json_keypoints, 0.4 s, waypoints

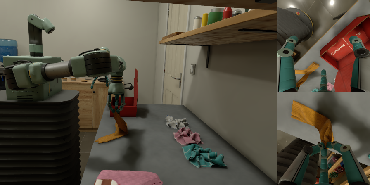R 444 -60 146, -1 0 -100, -6 -100 0, 3, tips 0 -2 147, 9 10 145, -11 8 147. L 338 331 199, 0 0 -100, 26 97 0, 142, tips 0 82 147, 71 -41 147, -71 -41 147. Base. Camera 474 -1041 443, 9 98 -20, 100 -8 4
{"right": {"points": [444.9, -60.0, 266.0, 444.8, -48.3, 146.0, 443.5, -71.6, 146.0], "thumb": [0.0, -2.0, 146.6], "index": [9.2, 9.7, 145.1], "middle": [-11.2, 7.7, 146.6]}, "left": {"points": [338.1, 331.0, 318.8, 358.9, 409.3, 198.7, 316.8, 252.7, 198.8], "thumb": [0.0, 82.0, 146.6], "index": [71.1, -41.0, 146.5], "middle": [-71.1, -41.0, 146.5]}, "base": [0.0, 0.0, 0.000]}

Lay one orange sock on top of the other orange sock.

{"right": {"points": [413.7, -102.8, 205.8, 425.3, -86.3, 85.8, 402.7, -119.8, 85.8], "thumb": [0.0, 20.4, 131.0], "index": [-13.9, -8.0, 126.8], "middle": [16.0, -9.8, 125.0]}, "left": {"points": [338.1, 331.3, 318.7, 358.9, 409.3, 198.6, 316.7, 252.8, 198.9]}, "base": [-0.1, 0.0, 0.000]}
